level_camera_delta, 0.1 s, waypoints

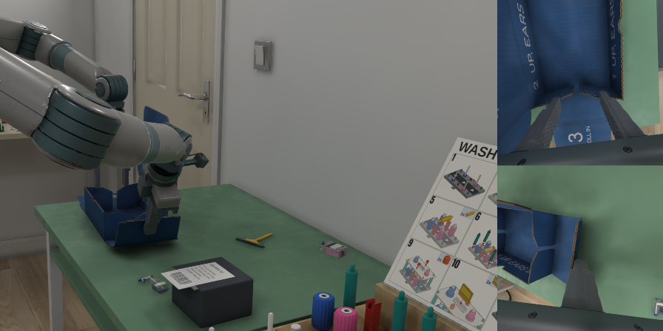R -203 469 1291, -23 85 47, 37 52 -77, 0. L -359 454 1604, -1 100 1, -88 -1 -47, 67. Base. Camera 1298, 1 24 97, 100 -4 0

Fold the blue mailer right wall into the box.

R488492527498500499510 L499506499500500500501 B500500499
